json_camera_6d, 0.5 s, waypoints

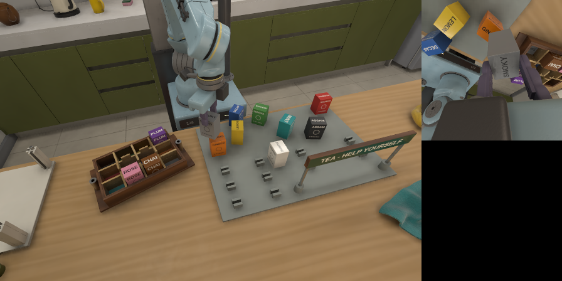R 5 -79 602, 6 68 73, -48 66 -58, 37. Base. Camera 555, -6 -69 -72
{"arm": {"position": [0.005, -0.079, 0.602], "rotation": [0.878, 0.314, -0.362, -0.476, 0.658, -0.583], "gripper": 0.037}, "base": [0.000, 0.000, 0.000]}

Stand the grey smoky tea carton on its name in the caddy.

{"arm": {"position": [-0.066, -0.059, 0.593], "rotation": [0.995, -0.101, 0.026, 0.091, 0.719, -0.689], "gripper": 0.034}, "base": [0.000, 0.000, 0.000]}
